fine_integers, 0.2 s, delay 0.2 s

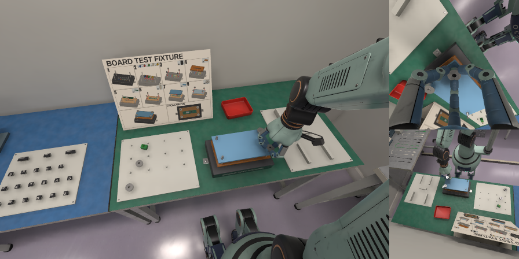R 276 -112 122, -1 0 -100, -35 94 0, 20, tips 0 -18 146, 16 7 146, -16 10 146. Base. Head -10 56. Camera 51 198 643, 55 -10 -83, -17 -98 0
27644,-11242,12207,5585,-30862,-13,2004,0,-1776,14554,1598,744,14556,-1583,990,14565,0,0,0,-1746,9761

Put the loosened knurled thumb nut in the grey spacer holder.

27645,-11245,12407,11847,-29047,-87,520,0,124,13554,-902,-356,13056,717,-610,12965,-8,3,-1,-1745,9756
